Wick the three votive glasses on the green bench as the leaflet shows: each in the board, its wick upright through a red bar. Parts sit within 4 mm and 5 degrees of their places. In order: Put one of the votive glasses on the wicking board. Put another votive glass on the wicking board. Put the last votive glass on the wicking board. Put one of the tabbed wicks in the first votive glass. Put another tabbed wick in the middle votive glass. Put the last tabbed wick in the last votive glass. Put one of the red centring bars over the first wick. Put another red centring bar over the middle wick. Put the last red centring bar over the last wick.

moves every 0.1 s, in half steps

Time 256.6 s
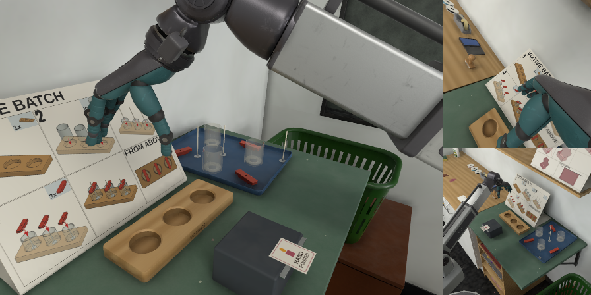C526 R470549350500600500402500519093t515490622i521603619m504605623r487605619l472601598e520509342

R499500502
R499496502
R499484502e500484500
R499470502e500468500
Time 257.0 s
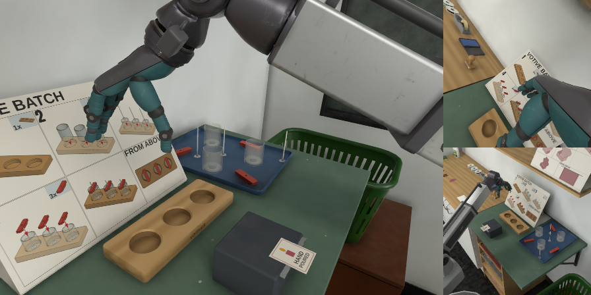C526 R470547350500600500402500519093t515490622i521603619m504605623r487605619l472601598e520507342

R499456502e500456500
R499448502e500448500
R499446502e500446500
R499450502e500450500
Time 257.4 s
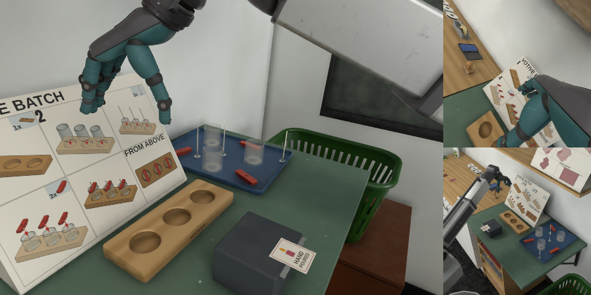C526 R470536350500600500402500519093t515490622i521603619m504605623r487605619l472601598e520497342

R500458503e500458500
R500458503e500456500
R499456502e500456500
R499458502e500458500
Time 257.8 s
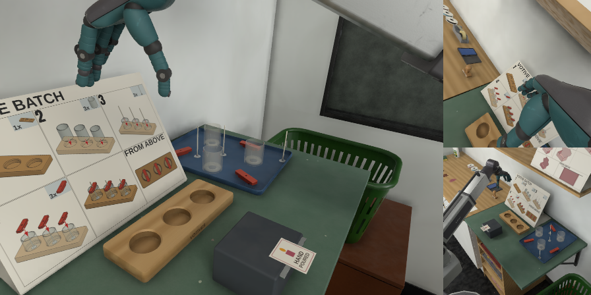C526 R470526350500600500402500519093t515490622i521603619m504605623r487605619l472601598e520487342

R499464502e500462500
R499470502e500468500
R499482502
R499496502
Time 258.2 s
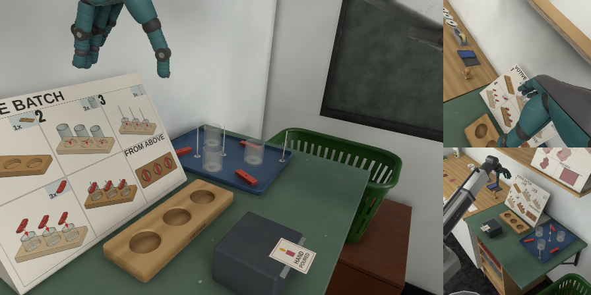C526 R470521350500600500402500519093t515490622i521603619m504605623r487605619l472601598e520481342

hold
hold
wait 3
Ri501500500r500493502l500498501
Ri502500500m501500500r500464501l501481507
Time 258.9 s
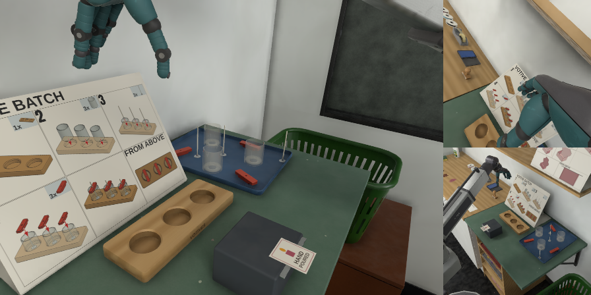C526 R470521350500600500402500519093t515490622i521603619m504605623r487604620l472601599e520481342

Ri502500500m502500500r501442485l504457503
Rm502500500r503440464l509440482
Rr504463462l509453467
Rr503485473l507476471
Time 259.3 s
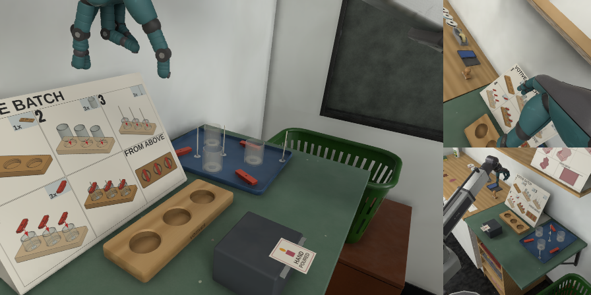C526 R470521350500600500402500519093t515490622i523603619m506605623r490535591l479539587e520481342

Rl502495487
Rr500499494l502498494
R501504508t500504500i500497501m500496500l501499497
R505510516500502500500t500507500i500494502m500493500
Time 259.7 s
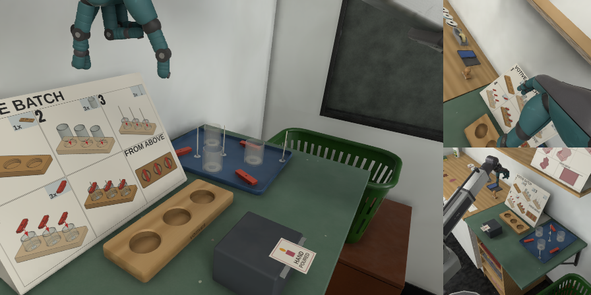C526 R470521350500600500402500519093t515491622i523603619m506604623r491532579l481533571e520481342

R512520534500504500500t500510500i500491503m500490500
R519534554500508500500t500511500i500492502m500489500
R526544572500510500500t500504500i500496501m500495500
R529550582500512500500t500504500i500496501m500495500
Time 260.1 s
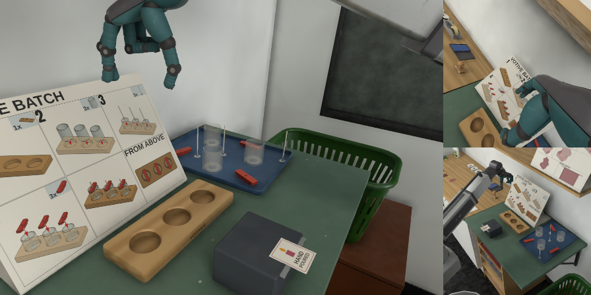C526 R474528361499600500403500524076t515502622i523593622m506592623r491532578l481532571e524487350

R531552586500514500500t500503500i500496501
R531554586501516498500t500509500i500492501m500495500r500499498l501500499
R531552586501516498500t500499500i501500500m500499500r500499500l501500500
R531552586500516500500t500502500i500498500m500498500
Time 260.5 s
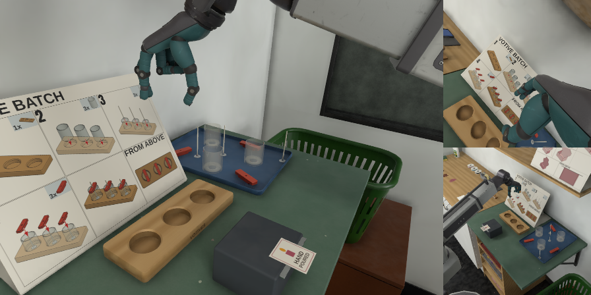C526 R481539379500600500406500535066t515508622i524587623m506588623r491531578l481532570e530496362

R532552584500516500500t500498500i500502500m500501500
R530554583501518498500
R529554584501518498500r500500499
R529552584503518500500
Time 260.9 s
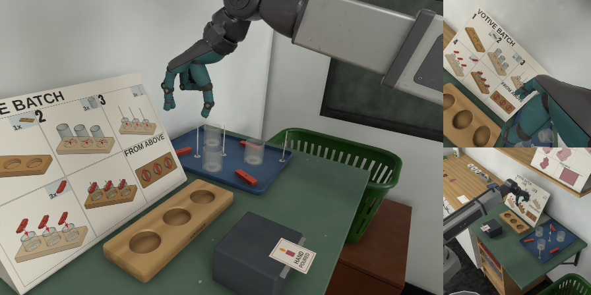C526 R487551397500600499411500546069t515506622i524589623m506589623r491531579l482532571e534506375

R532552584502516501500
R532552584500516500500
R529552584501516498500
R529554584501514498500
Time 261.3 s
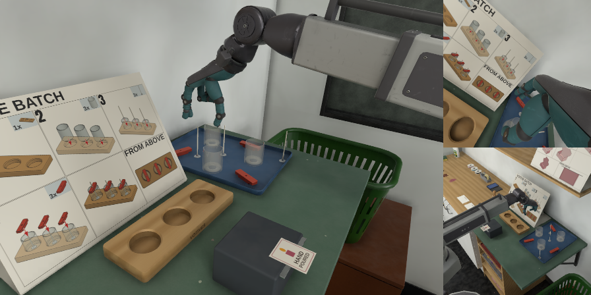C526 R494562415500600499418500557069t515506622i524589623m506589623r491531578l482532571e539515388

R528550579502512501500
R526546572502512501500
R519536557501508498500
R513522540501504498500
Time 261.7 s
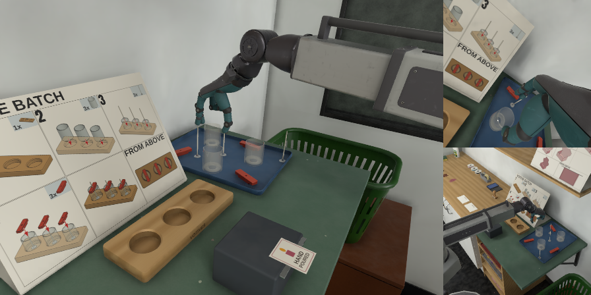C526 R500572431500600499422500563069t515506622i524589623m506589623r491531578l482532571e542524399

R507512520
hold
hold
R498500499
hold
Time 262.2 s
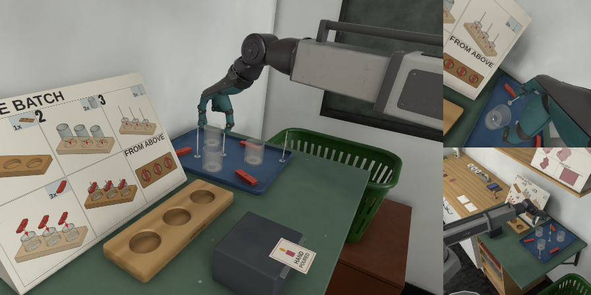C526 R501574433500600500423500564069t515506622i524589623m506589623r491531578l482532571e543525401

R498500499500502500500
R497500500
hold
hold
